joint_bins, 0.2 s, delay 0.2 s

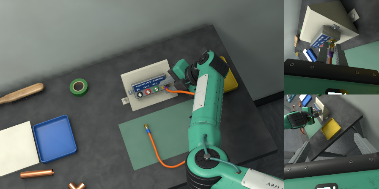R joints -16 63 35 133 -93 67 20, 468 -376 270, 63 48 -61, 30 -88 -38, 110. L joints 82 1 -104 73 -140 76 -12, 733 -62 72, 68 17 -71, -73 19 -65, 19. Torso joints 682. Camera 335 596 1385, 30 -40 -87, -89 -45 -11

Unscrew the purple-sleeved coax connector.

128 128 128 128 128 128 128 255 129 129 123 132 119 125 126 45 128
